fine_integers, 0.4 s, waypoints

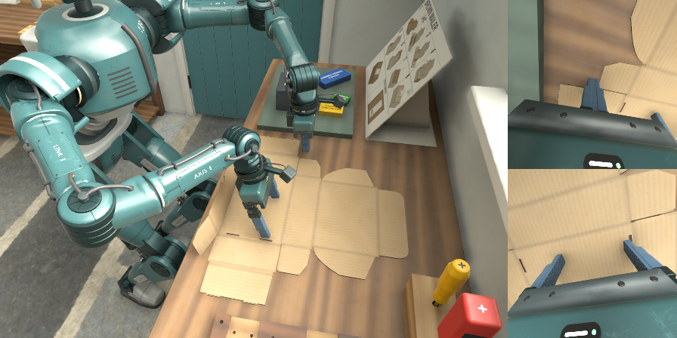R 513 -145 767, 27 3 -96, 12 -99 0, 109. L 539 91 782, 9 2 -100, 14 -99 0, 0. Base. Camera 688 -669 1430, -27 67 -69, 94 34 -4
51283,-14490,76690,-30900,-1905,-4294,10921,53900,9122,78231,-31218,-2215,-1368,0,0,0,0

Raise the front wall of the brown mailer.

51139,-14619,75501,-31020,-2070,-4114,10960,54266,9313,77531,-31240,-2216,-1380,0,-2,13,0
